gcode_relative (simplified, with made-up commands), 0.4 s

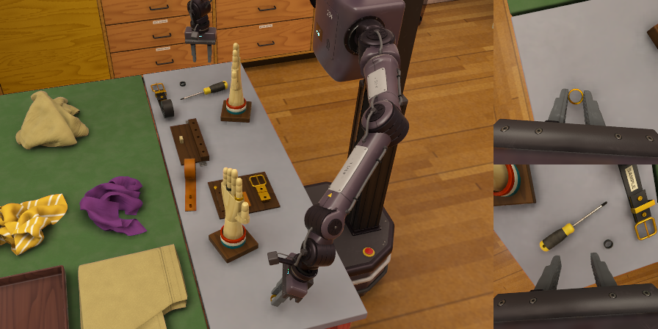R 459 -365 142, -1 0 -100, 95 -32 0, 45. L 491 661 44, 41 -14 -90, -32 -95 0, 22. Camera 808 1482 1295, -20 -71 -67, -96 27 1

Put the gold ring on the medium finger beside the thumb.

T2 G91 G1 X-22.0 Y-78.8 Z35.4 A0.1 B-0.1 C-3.5 S0.0
